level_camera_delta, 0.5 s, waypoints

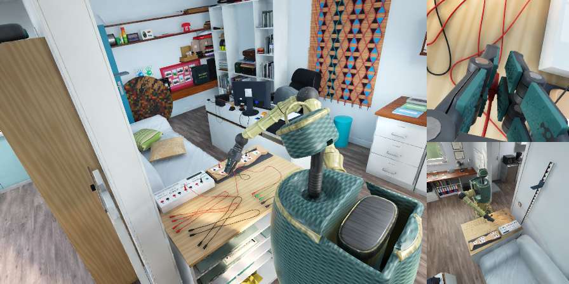R -25 959 1326, -48 83 -30, -53 -1 84, 11. Base. Camera 1954, -6 48 88, 99 13 0

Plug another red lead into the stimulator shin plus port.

R340481529533499449489 B500500500
